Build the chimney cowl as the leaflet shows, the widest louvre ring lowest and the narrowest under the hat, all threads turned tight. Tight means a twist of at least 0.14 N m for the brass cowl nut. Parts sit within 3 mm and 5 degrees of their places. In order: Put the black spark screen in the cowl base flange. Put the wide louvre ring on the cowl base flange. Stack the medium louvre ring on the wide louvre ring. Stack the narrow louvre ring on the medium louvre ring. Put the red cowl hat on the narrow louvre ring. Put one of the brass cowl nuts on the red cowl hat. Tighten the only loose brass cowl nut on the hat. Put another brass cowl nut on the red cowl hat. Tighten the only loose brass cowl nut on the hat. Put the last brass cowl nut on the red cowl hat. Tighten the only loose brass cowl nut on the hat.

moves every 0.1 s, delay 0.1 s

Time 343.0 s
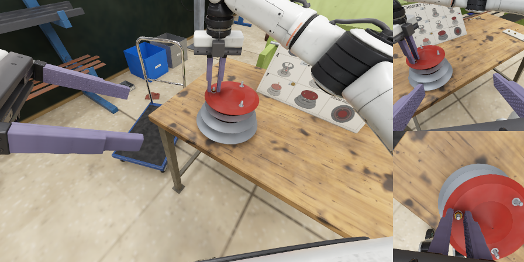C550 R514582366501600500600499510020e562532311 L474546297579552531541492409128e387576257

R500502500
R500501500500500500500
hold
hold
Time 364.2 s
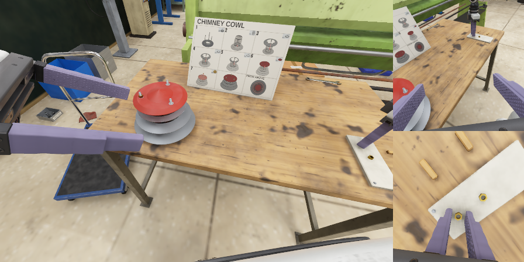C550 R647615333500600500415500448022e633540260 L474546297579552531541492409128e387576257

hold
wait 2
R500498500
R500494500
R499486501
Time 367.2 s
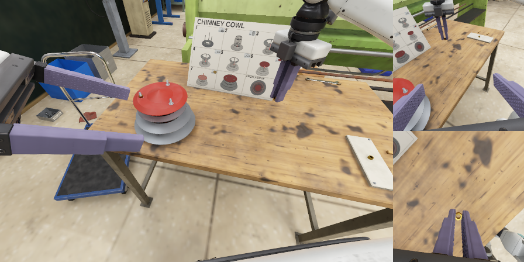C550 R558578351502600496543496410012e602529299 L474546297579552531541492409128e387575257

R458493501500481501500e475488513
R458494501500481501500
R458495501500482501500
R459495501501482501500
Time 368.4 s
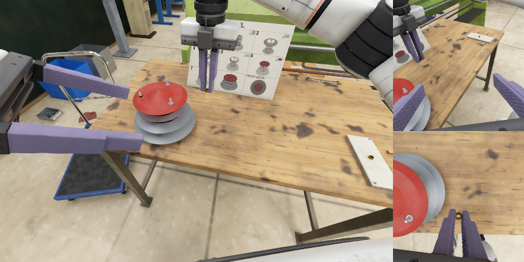C550 R503572351501600498597498475012e559522310 L474546297579552531541492409128e387575257

R462496499501481501500
R463497499501482501500
R465497499502483501500
R471498499502486501500
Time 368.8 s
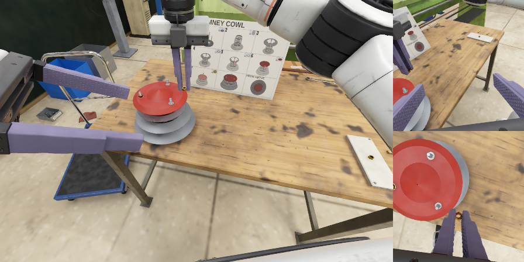C550 R486570351500600499600500503012e543521307 L474546297579552531541492409128e387575257

R480498499501490500500
R489499500500494500500
R496500500
hold
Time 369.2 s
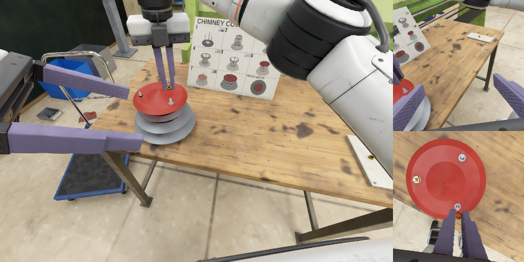C550 R479570350500600500599500517012e536520305 L474546297579552531541492409128e387576257

hold
R500500500
R500502500
R500504500
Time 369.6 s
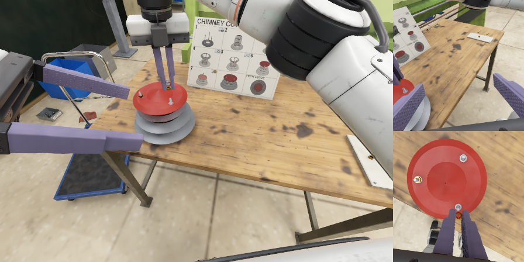C550 R479570350500600500599500517012e536520305 L474546297579552531541492409128e387576257

R500509500e504500501
R500514500e503504503
R500515500e504508503
R500515500
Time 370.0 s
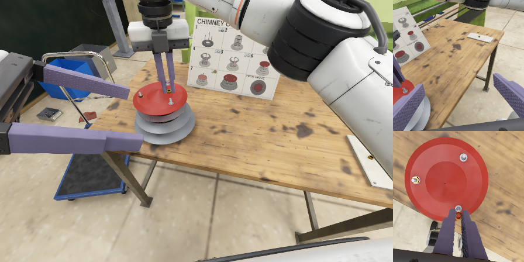C550 R478575350500600500599500517012e538523306 L474546297579552531541492409128e387576257

R500511500
R500508500499500500500
R500506500
R500505500
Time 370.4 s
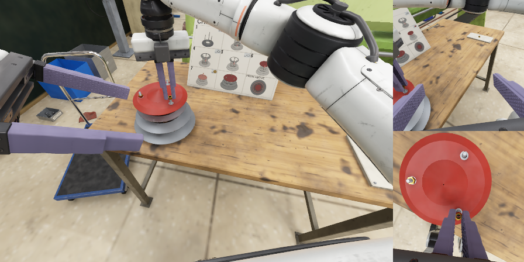C550 R479579350500600499599500517012e538525307 L474546297579552531541492409128e387576257

R500506500
R500507500
R500507500
R500505500
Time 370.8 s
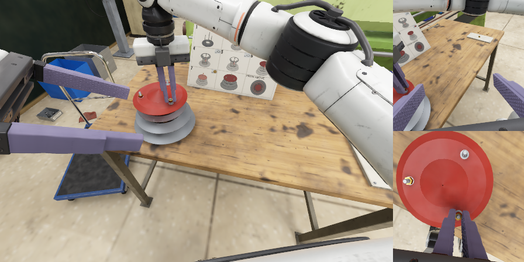C550 R479582350500600499599500517012e539526307 L474546297579552531541492409128e387576257

hold
hold
R500503500500523500500
R500503500500547500500
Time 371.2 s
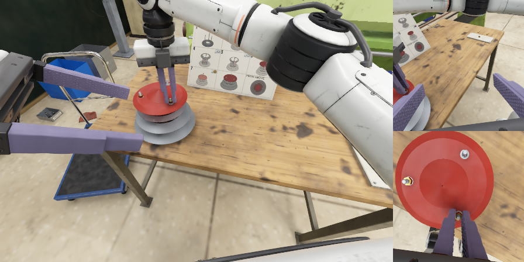C550 R479582350500600500600500503012e539526307 L474546297579552531541492409128e387576257

R500503500500554500500e500500501
R500503500500555500500
R500503500500555500500
R500503500500555500500e500499501
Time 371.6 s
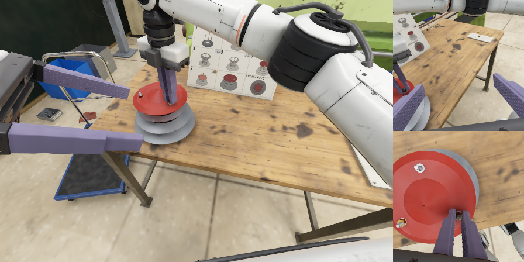C550 R479582350500600500570500428012e539527307 L474546297579552531541492409128e387576257

R499503500500556500500
R499503500500556500500
R499503500499555500500
R499503501499555500500e500500499
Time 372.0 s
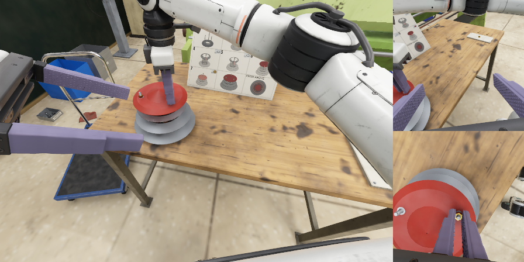C549 R479582350500600500493500400012e539527307 L474546297579552531541492409128e387576257

R499503501500555500500
R499503501500555500500
R499503501500556500500
R499503501500556500500e500498500
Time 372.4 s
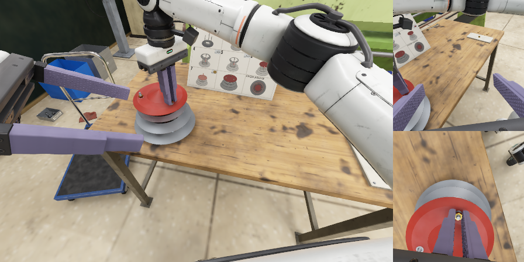C549 R479582350500600500421500438012e539527308 L474546297579552531541492409128e387576257

R499503502500555500500
R500503502500555500500
R500503502500555500500
R500503502500556500500
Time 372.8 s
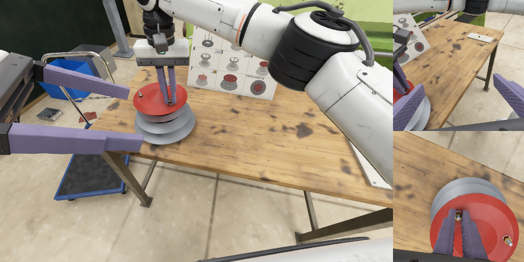C549 R479582350500600500401500517012e539526307 L474546297579552531541492409128e387576257

R500503502500556500500e501499500
R500503502500555500500
R501503502500555499500
R501503501500556499500
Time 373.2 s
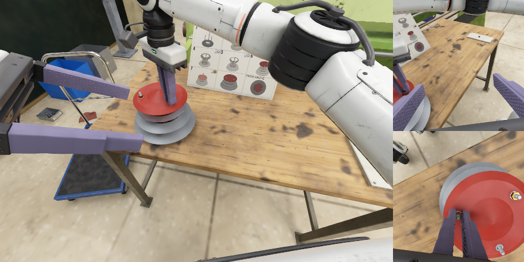C549 R478582350500600500446500584012e539526307 L474546297579552531541492409128e387576257

R501503501500556500500e502498501
R501503501500552500500
R501502501500532499500
R501502501500511499500
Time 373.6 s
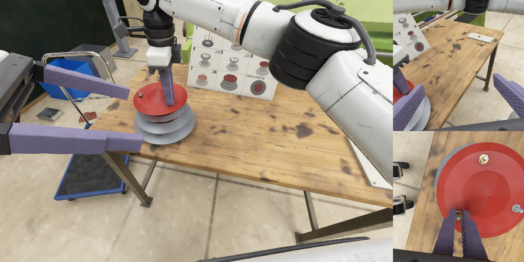C550 R478582350500600500513500599012e539525307 L474546297579552531541492409128e387576257

R501502501500502500500
hold
R501502501500500500510
R501502501500500500508
hold
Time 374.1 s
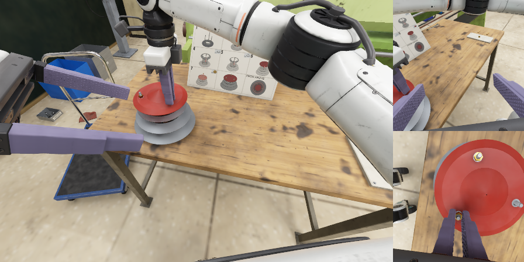C550 R478582350500600500514500599012e539525307 L474546297579552531541492409128e387576257

hold
hold
hold
R500500499500497500500
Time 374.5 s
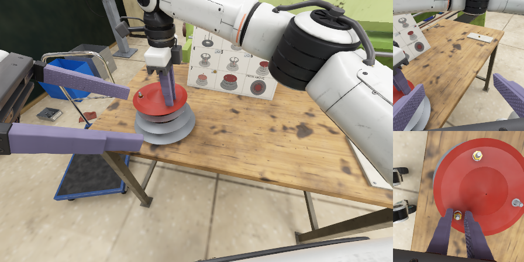C550 R479583350500600500514500599022e539526307 L474546297579552531541492409128e387576257

R500500500500478500500
R500500500500458500500
R500500500500449500500
R500500500500447500500
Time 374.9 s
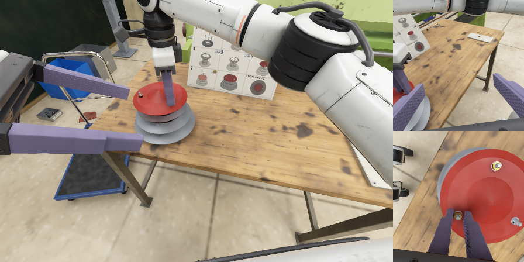C550 R479583350500600500462500593020e539526307 L474546297579552531541492409128e387576257

R500500500500447500500e501498499
R500500500500448500500
R500500500500448500500
R500501500500447500500
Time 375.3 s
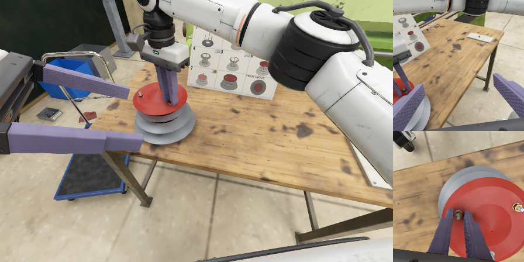C550 R479583350500600500407500537020e539526307 L474546297579552531541492409128e387576257

R500500500500447500500e500499500
R500499500500448500500
R500500500500448500500
R500501500500447500500
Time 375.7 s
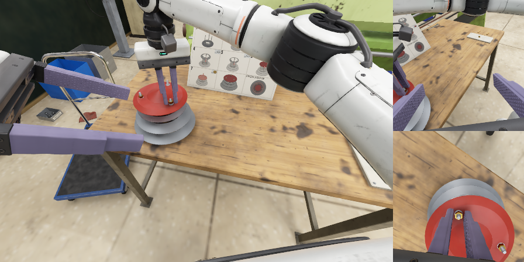C550 R479583350500600500409500459020e539527307 L474547297579552531541492409128e387576256

R500500500500447500500e499499500
R500500500500448500500
R500500500500448500500
R500500500500447500500
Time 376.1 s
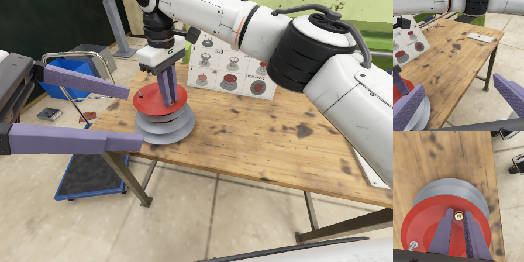C550 R479583350500600500467500406020e539527307 L474546297579552531541492409128e387576257

R500500500500447500500e502498499
R500500500500447500500
R500499500500448500500
R500500500500448500500
